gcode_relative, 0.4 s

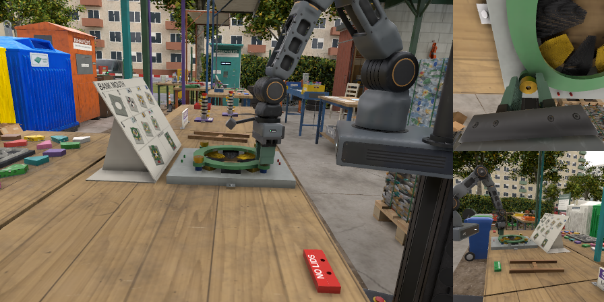R 371 205 68, 1 0 -100, 51 -86 0, 29. Base. Camera 222 1007 302, 30 -92 -26, -95 -32 3

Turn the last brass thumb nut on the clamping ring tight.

G91 G1 X-0.5 Y0.2 Z0.0 A0.2 B0.2 C-49.5 S20.0
